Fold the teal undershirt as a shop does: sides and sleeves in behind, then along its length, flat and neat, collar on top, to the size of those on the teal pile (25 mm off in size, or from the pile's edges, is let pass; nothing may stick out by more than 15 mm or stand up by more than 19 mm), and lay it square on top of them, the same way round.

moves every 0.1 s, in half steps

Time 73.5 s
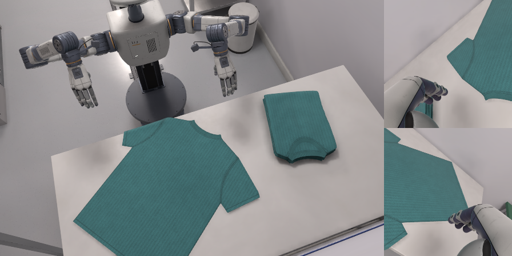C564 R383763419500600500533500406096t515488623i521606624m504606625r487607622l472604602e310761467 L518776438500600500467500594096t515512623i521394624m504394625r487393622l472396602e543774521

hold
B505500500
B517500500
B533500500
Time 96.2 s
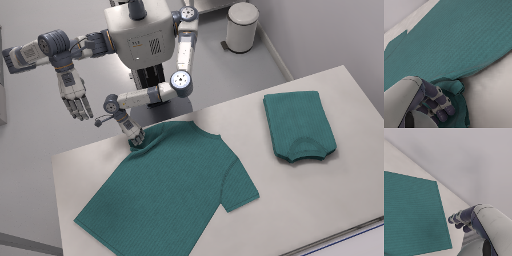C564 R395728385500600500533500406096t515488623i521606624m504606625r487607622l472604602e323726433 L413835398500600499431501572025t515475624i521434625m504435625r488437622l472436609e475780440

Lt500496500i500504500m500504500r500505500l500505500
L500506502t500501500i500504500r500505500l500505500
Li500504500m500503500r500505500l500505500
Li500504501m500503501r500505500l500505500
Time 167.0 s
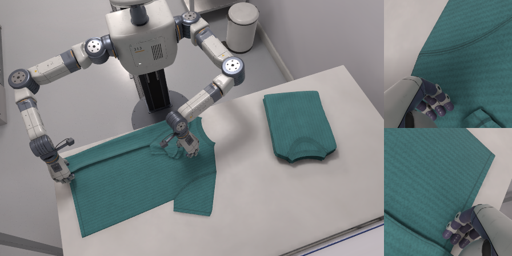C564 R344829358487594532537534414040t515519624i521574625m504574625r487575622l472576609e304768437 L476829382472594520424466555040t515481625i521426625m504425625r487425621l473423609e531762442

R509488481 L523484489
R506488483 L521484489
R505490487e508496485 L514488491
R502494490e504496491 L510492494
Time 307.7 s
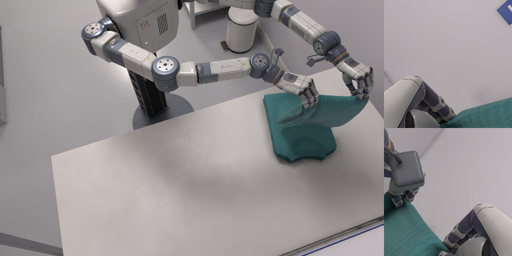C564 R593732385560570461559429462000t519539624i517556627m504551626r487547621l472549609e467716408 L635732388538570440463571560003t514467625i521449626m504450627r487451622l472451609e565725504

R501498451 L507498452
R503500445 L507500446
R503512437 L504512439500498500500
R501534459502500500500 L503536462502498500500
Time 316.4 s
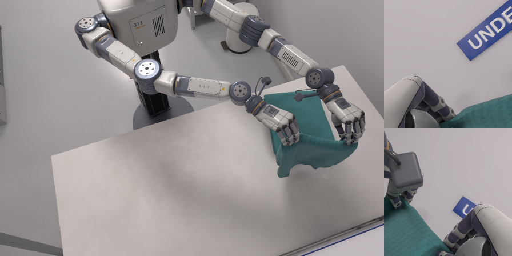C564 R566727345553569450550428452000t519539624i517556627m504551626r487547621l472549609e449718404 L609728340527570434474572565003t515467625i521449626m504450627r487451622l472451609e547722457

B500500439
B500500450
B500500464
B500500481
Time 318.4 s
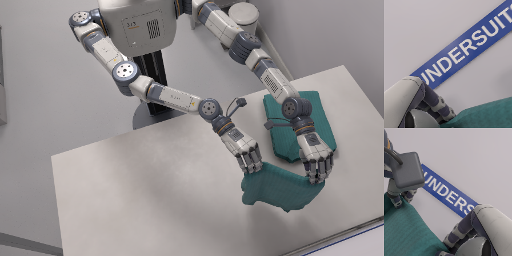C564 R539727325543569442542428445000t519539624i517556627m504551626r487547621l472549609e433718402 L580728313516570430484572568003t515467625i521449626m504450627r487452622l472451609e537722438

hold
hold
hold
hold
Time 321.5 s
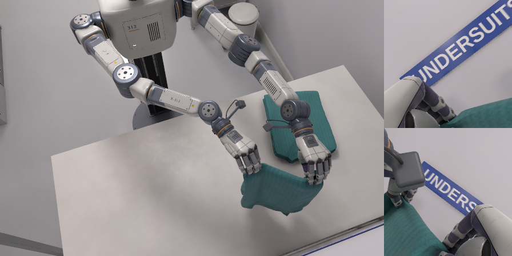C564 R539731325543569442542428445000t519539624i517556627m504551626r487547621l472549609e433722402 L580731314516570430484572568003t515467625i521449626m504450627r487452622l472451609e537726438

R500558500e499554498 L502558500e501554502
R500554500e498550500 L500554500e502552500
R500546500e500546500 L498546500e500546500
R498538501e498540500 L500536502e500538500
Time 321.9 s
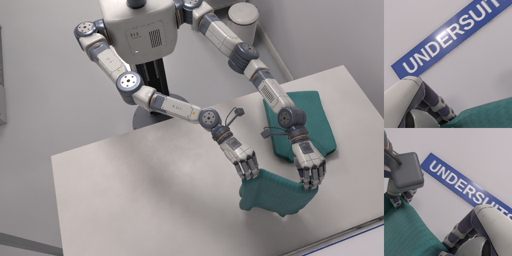C564 R539744325543569442542428445000t519539624i517556627m504551626r487547621l472549609e433733402 L580744313516570430484572568003t515467625i521449626m504450627r487452622l472451609e538737438

R500538502e500540500 L498536501e500540498
R500538502e500540500 L500540500e500540500
R500544502e500544500 L500544500e498542500
R498540500e498542500 L502540500e498542500
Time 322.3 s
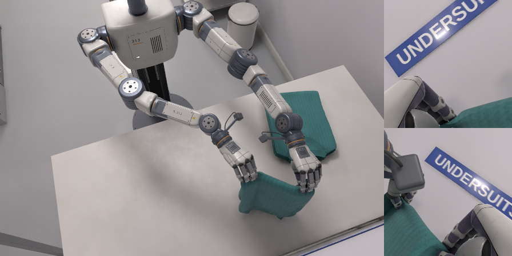C564 R539752325543569442541428445000t519539624i517556627m504551626r487547621l472549609e433742402 L580753313516570430484572568003t515467625i521449626m504450627r487452622l472451609e538746438

R500532500e502538500 L500532500e499538498
R500518500e501524502 L498518500e499524498
hold
hold
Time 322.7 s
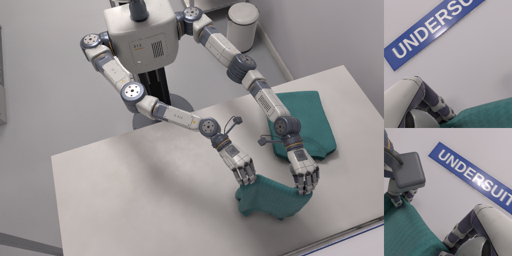C564 R539757325543569442541428445000t519539624i517556627m504551626r487547621l472549609e433748402 L580757313516570430484572568003t515467625i521449626m504450627r487452622l472451609e537752438

hold
hold
L502502500
hold
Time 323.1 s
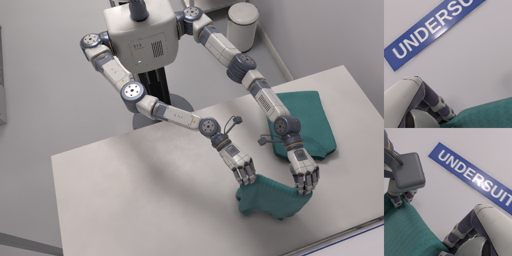C564 R539757325543569442541428445000t519539624i517556627m504551626r487547621l472549609e433747402 L579757313516570430484572568003t515467625i521449626m504450627r487452622l472451609e537752438

hold
hold
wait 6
B500500503
B500500514
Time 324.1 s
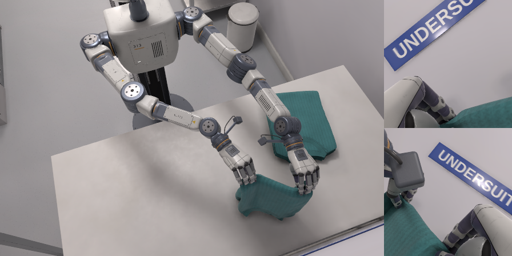C564 R539757325543569442542428445000t519539624i517556627m504551626r487547621l472549609e433747402 L580757314516570430484572568003t515467625i521449626m504450627r487452622l472451609e538752438

B500500532
B500500546
B500500549
B500500540
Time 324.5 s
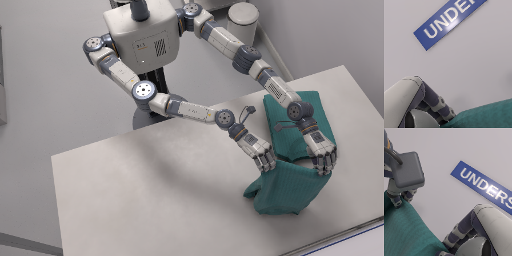C564 R560757339550569448548428450000t519539624i517556627m504551626r487547621l472549609e446747404 L602757333524570433476572565003t515467625i521449626m504450627r487452622l472451609e545752452

B500500522
hold
hold
hold
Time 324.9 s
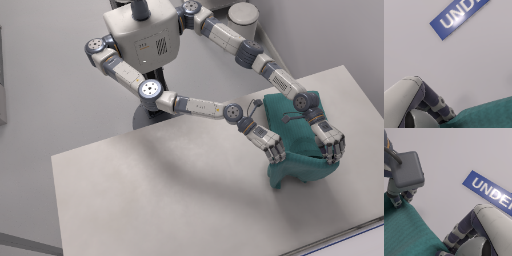C564 R566757344552569450550428452000t519539624i517556627m504551626r487547621l472549609e449747404 L608757340527570433474572565003t515467625i521449626m504450627r487452622l472451609e547752456

hold
hold
hold
hold
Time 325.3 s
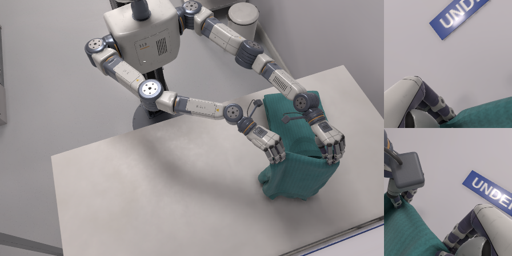C564 R566757345552569450550428452000t519539624i517556627m504551626r487547621l472549609e449747404 L608757340527570433474572565003t515467625i521449626m504450627r487452622l472451609e547752456

hold
hold
hold
hold
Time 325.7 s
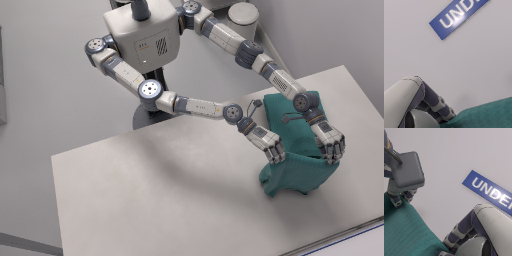C564 R566757344552569450550428452000t519539624i517556627m504551626r487547621l472549609e449747404 L608757340527570434474572565003t515467625i521449626m504450627r487452622l472451609e547752456

hold
hold
hold
hold
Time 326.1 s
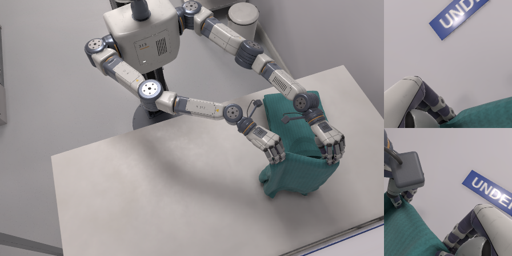C564 R566757344552569450550428452000t519539624i517556627m504551626r487547621l472549609e449747404 L608757340527570434474572565003t515467625i521449626m504450627r487452622l472451609e547752456

hold
hold
hold
hold
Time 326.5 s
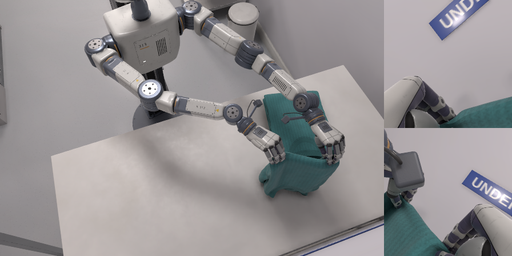C564 R566757344552569450550428452000t519539624i517556627m504551626r487547621l472549609e449747404 L608757340527570434474572565003t515467625i521449626m504450627r487452622l472451609e547752456

hold
hold
hold
hold
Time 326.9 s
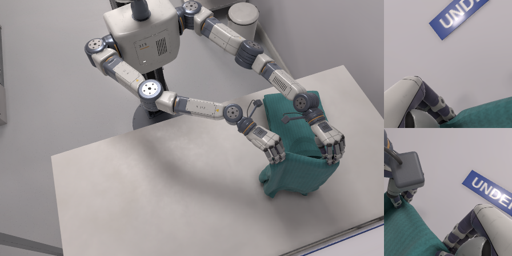C564 R566757344552569450550428452000t519539624i517556627m504551626r487547621l472549609e449747404 L608757340527570434474572565003t515467625i521449626m504450627r487452622l472451609e547752456

hold
hold
hold
hold
hold
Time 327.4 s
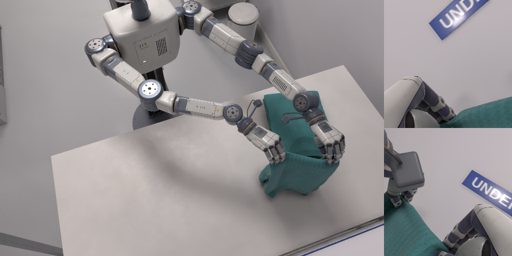C564 R566757344552569450550428452000t519539624i517556627m504551626r487547621l472549609e449747404 L608757340527570434474572565003t515467625i521449626m504450627r487452622l472451609e547752456

hold
hold
hold
hold
R500506500e500506500 L500506500e500508500
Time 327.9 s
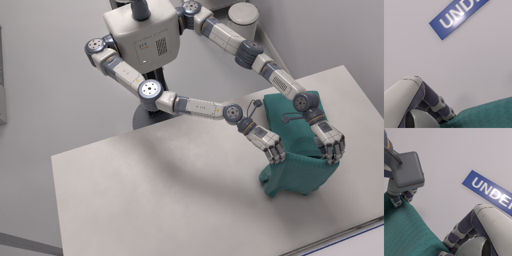C564 R566757344552569450550428452000t519539624i517556627m504551626r487547621l472549609e449747404 L608757340527570434474572565003t515467625i521449626m504450627r487452622l472451609e547752456

R500516500e500518500 L500516500e500518500
R500522500e500524500 L500524500e500522500
R500516500 L500516500e501516502
hold
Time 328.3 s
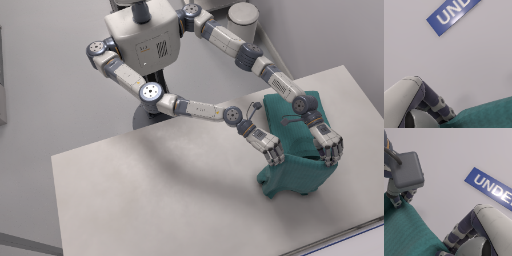C564 R566761344552569450550428452000t519539624i517556627m504551626r487547621l472549609e449751405 L608761340527570434474572565003t515467625i521449626m504450627r487452622l472451609e547755456

hold
hold
hold
hold
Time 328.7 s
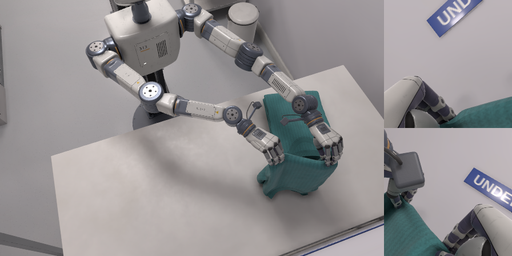C564 R566761345552569450550428452000t519539624i517556627m504551626r487547621l472549609e449751405 L608761340527570433474572565003t515467625i521449626m504450627r487452622l472451609e547755456

hold
hold
hold
B500500503
B500500516
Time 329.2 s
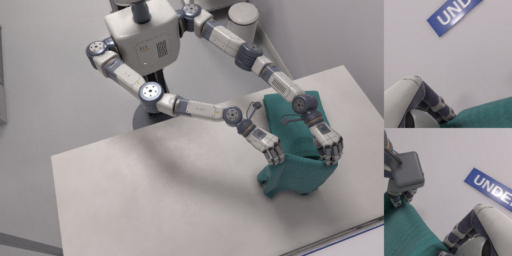C564 R566761345552569450550428452000t519539624i517556627m504551626r487547621l472549609e450751405 L608761340527570434474572565003t515467625i521449626m504450627r487452622l472451609e547755457

B500500534
R503500505 B500500549
B500500555
B500500550
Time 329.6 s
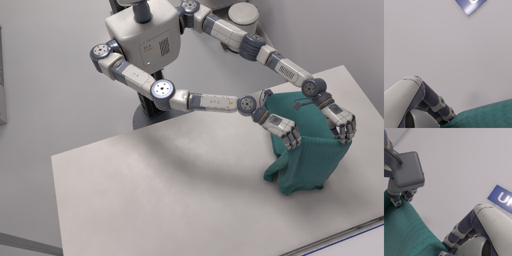C564 R586761364558569457556428459000t519539624i517556627m504551626r487547621l472549609e462751408 L628761365535570438465572561003t515467625i521449626m504450627r487452622l472451609e552755472

B500500536
B500500517
hold
hold
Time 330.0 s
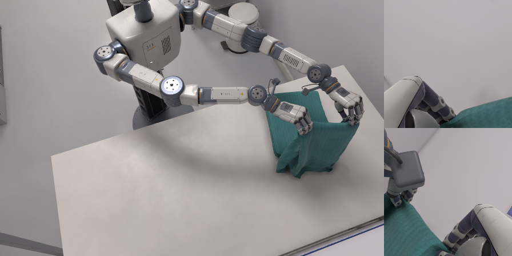C564 R595761375561569461558428463000t519539624i517556627m504551626r487547621l472549609e469751411 L637761379539570440462572558003t515467625i521449626m504450627r487452622l472451609e554756481

hold
hold
hold
hold
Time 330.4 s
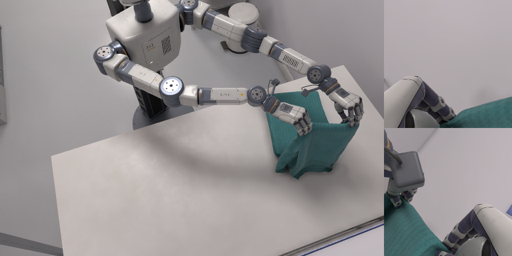C564 R595761375561569461558428463000t519539624i517556627m504551626r487547621l472549609e469751410 L637761378539570440462572558003t515467625i521449626m504450627r487452622l472451609e554755481

hold
hold
hold
hold
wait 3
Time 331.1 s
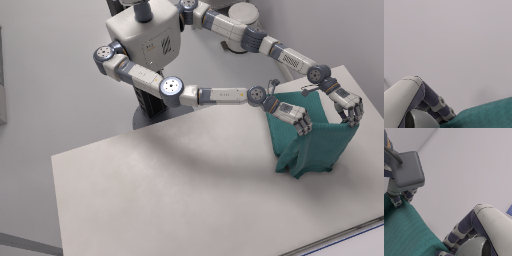C564 R595761375561569461558428463000t519539624i517556627m504551626r487547621l472549609e469751410 L637761378539570440462572558003t515467625i521449626m504450627r487452622l472451609e554755481

hold
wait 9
R499502506 L499500504
R498504510 L498504510
R498506516 L500506518500502500500
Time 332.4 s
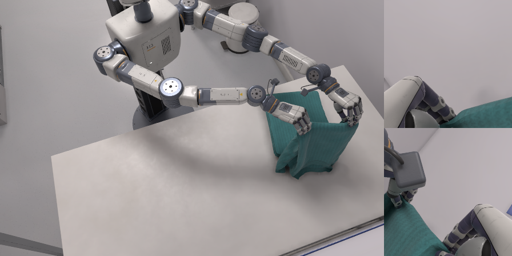C564 R595762376561569461558428463000t519539624i517556627m504551626r487547621l472549609e468752410 L637762380539570440462572558003t515467625i521449626m504450627r487452622l472451609e556757483

R496508524501502502500 L499510522502502500500
R495512528 L496512526501502502500
R495514530501502502500 L495516530501502502500
R495516530503500503500m501491496 L497516532502504500500
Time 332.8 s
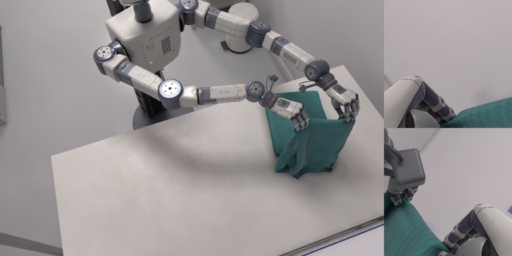C564 R594764382559571461559429461000t519539624i517556627m504551626r487547621l472549609e468753409 L636764385538571440462571560003t515467625i521449626m504450627r487452622l472451609e561760492

R497514530503500503500 L497516532502504500500
R497514530501502502500 L497514530501502502500
R497516532 L497514530501502502500
R497516530501500502500 L497516530502502500500
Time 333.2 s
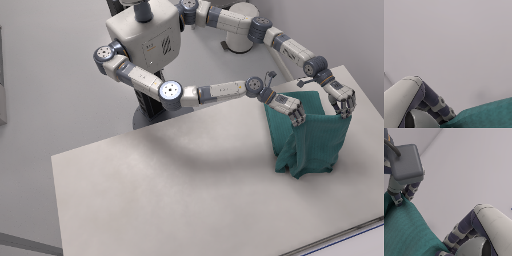C564 R593768388558572461560431460000t519539624i517556627m504551626r487547621l472549609e467755408 L635768392536572441463569561003t515467625i521449626m504450627r487452622l472451609e564763501

R497518528 L497518530502502500500
R497518530501502502500 L497518528501504502500
R497518530 L499518529
R499516531501500502500e503502505 L499516529502502500500
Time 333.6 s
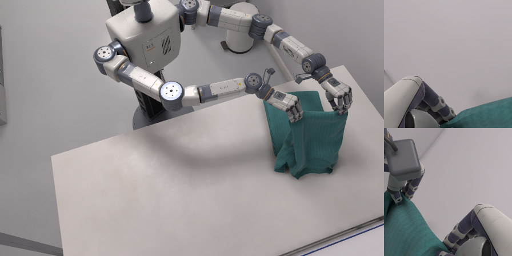C564 R592772395556573461560432459000t519539624i517556627m504551626r487547621l472549609e468757409 L635772398534573441463569563003t515467625i521449626m504450627r487452622l472451609e566766509

R497518528501500502500e503498503 L497518528504502501500
R497518528e504504507 L497520528e504506534
R499518529501502502500 L499518529502502500500e505502532
R499518531 L499518529
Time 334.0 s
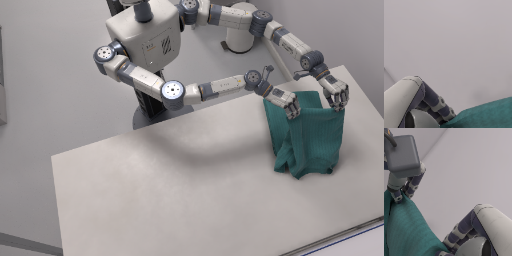C564 R592776401555574462561433458000t519539624i517556627m504551626r487547621l472549609e469757410 L634776404533574442464567565003t515467625i521449626m504450627r487452622l472451609e567767516

R497520530 L497522530501502502500
R498520526502500500500 L497520528501502502500
R498520526 L498518526502502500500
R497520528501500502500 L498520526502502500500
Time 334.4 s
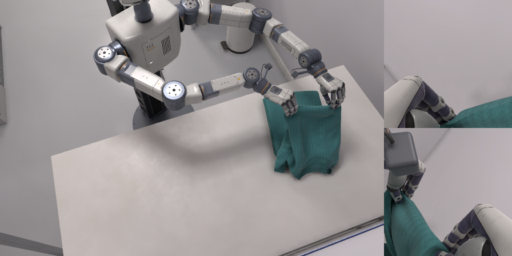C564 R592780407554575462561434457000t519539624i517556627m504551626r487547621l472549609e470760412 L634780410532575442464566566003t515467625i521449626m504450627r487452622l472451609e567769523

R497520528 L497520528
R497520528 L499520529502502500500
R497520528 L499520529
R498520526501500502500 L498520526502502500500
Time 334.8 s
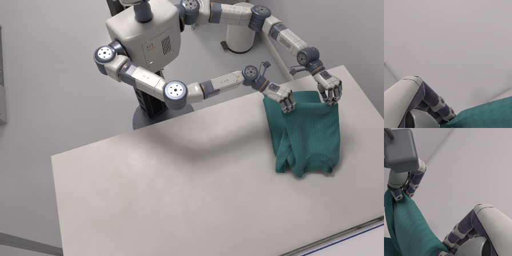C564 R591785413553576462562435457000t519539624i517556627m504551626r487547621l472549609e470763414 L633785416531576443465565567003t515467625i521449626m504450627r487452622l472451609e567771529

R498520526 L498522526
R498520524 L498518524501502502500
R499516522 L499518520
R498512516e501500504 L499512514
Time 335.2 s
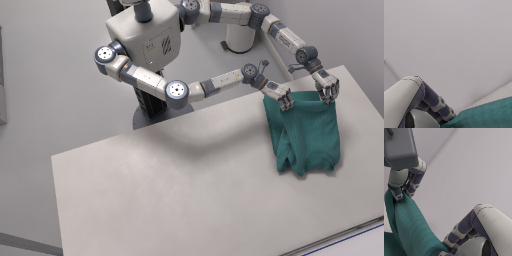C564 R591789418553576463563435456000t519539624i517556627m504551626r487547621l472549609e471765416 L633789421530577443465564568003t515467625i521449626m504450627r487452622l472451609e566772533

R498510510502500500500 L498510510
R499504504 L499504506
hold
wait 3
R500500500
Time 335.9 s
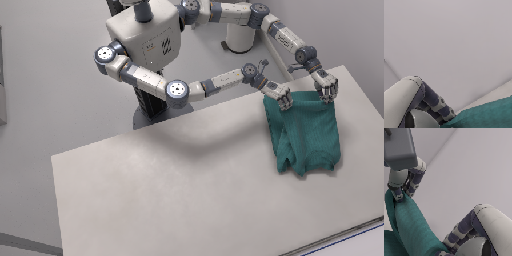C564 R591790419553577463563436456000t519539624i517556627m504551626r487547621l472549609e472765416 L633790422529577443465564568003t515467625i521449626m504450627r487452622l472451609e566773535

R500502498 L502500499
hold
hold
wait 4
L500500500
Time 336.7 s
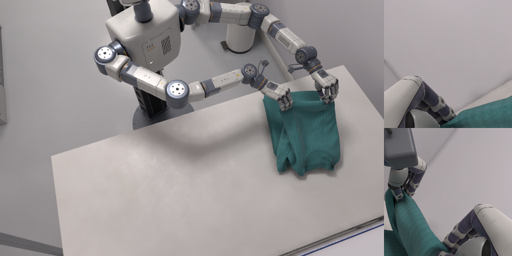C564 R591790418553577463563436456000t519539624i517556627m504551626r487547621l472549609e472765416 L633790422529577443465564568003t515467625i521449626m504450627r487452622l472451609e566773534

R497498495 L497500495500502500500 B500500501
R494498490 L495500486 B500500504
R492500484500502500500 L492500480500504500500 B500500507
R489500479500504500500 L490500473 B500500509
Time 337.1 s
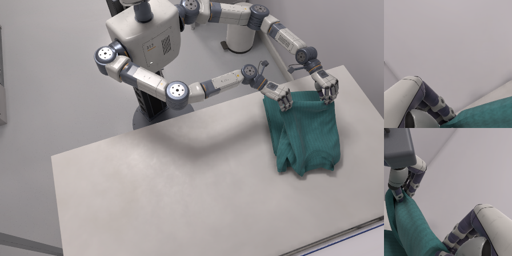C564 R591790418553577463563436456000t519539624i517556627m504551626r487547621l472549609e472765415 L633790421529577442465564568003t515467625i521449626m504450627r487452622l472451609e566774533

R484500474500506500500 L487500468500504500500 B500500512
R481500469500506500500 L481500459500506500500 B500500514
R478500464500506500500 L480500452500508500500 B500500516
R477500460500508500500e482494471 L478500445500508500500 B500500518
